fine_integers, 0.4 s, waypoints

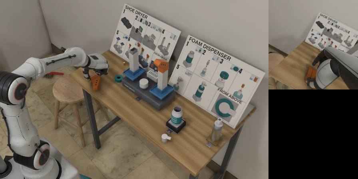R 579 223 855, 0 20 -98, 100 0 0, 34, tips 21 28 177, 21 105 178, 9 61 105, -14 57 94, -30 56 85. Base. Camera -96 -792 1966, 48 50 -72, 70 -72 -3
57856,22303,85527,-21241,-21139,-2117,3356,2087,2840,17701,2124,10519,17843,901,6134,10549,-1380,5672,9375,-3044,5575,8455,0,0,0

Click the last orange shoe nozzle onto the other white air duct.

57818,22196,82714,-21234,-21148,-2078,3392,2092,2828,17702,2188,10462,17840,890,6135,10597,-1382,5679,9390,-3019,5575,8456,-6,-10,1
